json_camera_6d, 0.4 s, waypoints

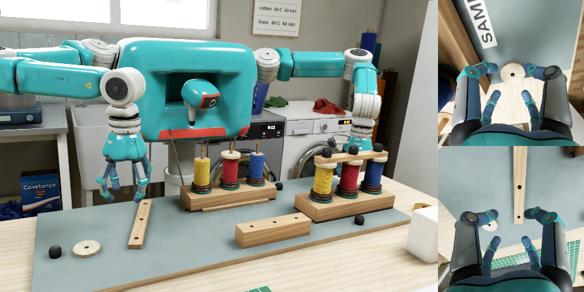R -190 92 725, -5 96 29, 74 23 -63, 60, tips 0 -37 123, 37 0 123, 0 37 123, -37 0 123. L 400 92 1056, -6 96 29, -83 -21 52, 60, tips 0 37 123, 37 0 123, 0 -36 123, -37 0 123. Base. Camera 422, 5 -96 -28
{"right": {"position": [-0.190, 0.092, 0.725], "rotation": [0.667, -0.184, 0.722, 0.744, 0.232, -0.627], "gripper": 0.060, "thumb": [0.000, -0.037, 0.123], "index": [0.037, 0.000, 0.123], "middle": [0.000, 0.037, 0.123], "ring": [-0.037, 0.000, 0.123]}, "left": {"position": [0.400, 0.092, 1.056], "rotation": [-0.561, 0.207, -0.801, -0.825, -0.211, 0.524], "gripper": 0.060, "thumb": [0.000, 0.037, 0.123], "index": [0.037, 0.000, 0.123], "middle": [0.000, -0.036, 0.123], "ring": [-0.037, 0.000, 0.123]}, "base": [0.000, 0.000, 0.000]}

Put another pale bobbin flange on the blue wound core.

{"right": {"position": [-0.257, 0.164, 0.683], "rotation": [0.603, -0.202, 0.772, 0.796, 0.215, -0.566], "gripper": 0.060, "thumb": [0.000, -0.037, 0.123], "index": [0.038, 0.000, 0.123], "middle": [0.000, 0.037, 0.123], "ring": [-0.037, 0.000, 0.123]}, "left": {"position": [0.400, 0.092, 1.056], "rotation": [-0.562, 0.207, -0.801, -0.825, -0.210, 0.524], "gripper": 0.060, "thumb": [0.000, 0.036, 0.124], "index": [0.036, 0.000, 0.123], "middle": [0.000, -0.037, 0.123], "ring": [-0.037, 0.000, 0.123]}, "base": [0.000, 0.000, 0.000]}
